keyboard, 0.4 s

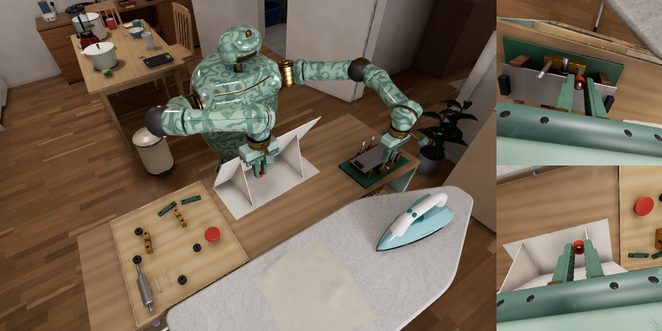R -4 647 594, 0 100 0, -85 0 -52, 16. L 488 782 765, -1 100 1, -85 0 -52, 16. Base. Camera 889, -5 72 69, 100 6 0

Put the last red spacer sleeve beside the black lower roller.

R> x16 L> a2 f2 w1 x16
